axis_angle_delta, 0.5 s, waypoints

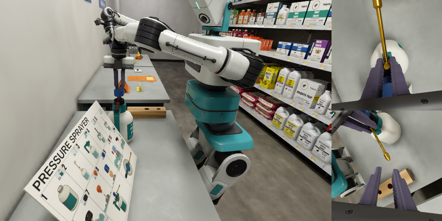R 470 -278 342, -21 43 -88, 64 -61 -46, 23. L 457 -96 230, 1 0 -100, -100 6 -1, 14. Base. Camera 399 787 536, -17 -90 -41, -98 16 6

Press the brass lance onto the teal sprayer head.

right position: 0.2 0.0 -0.1; rotation: 0.27 0.96 -0.08 0.1
left position: 1.0 0.1 1.4; rotation: 0.29 0.90 0.32 0.9; gripper: 0.0
